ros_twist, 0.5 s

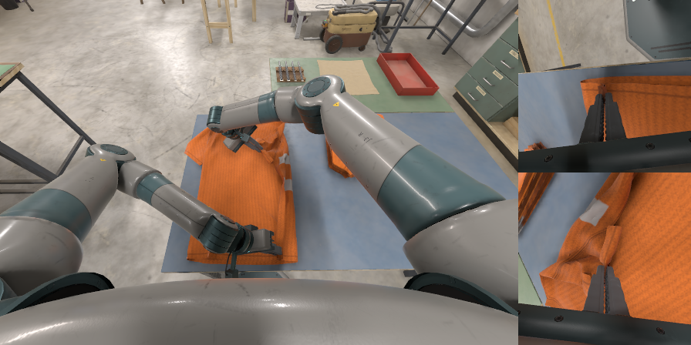R 672 3 840, 23 -50 -84, -53 66 -53, 4. L 253 -55 832, 1 -57 -82, -1 82 -57, 4. Base. Head 0 57. Camera 126 1 1501, 54 0 -84, 0 -100 0

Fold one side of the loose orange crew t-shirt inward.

right_twist: {linear: {x: 0.005, y: 0.017, z: -0.006}, angular: {x: 0.00, y: 0.05, z: 0.01}}
right_gripper: {position: 0.001}
left_twist: {linear: {x: -0.002, y: 0.005, z: -0.002}, angular: {x: 0.00, y: 0.00, z: 0.00}}
left_gripper: {position: 0.002}
cmd_vel: {linear: {x: 0.000, y: 0.000}, angular: {z: 0.000}}
head: {pan: 0.00, tilt: 0.00}
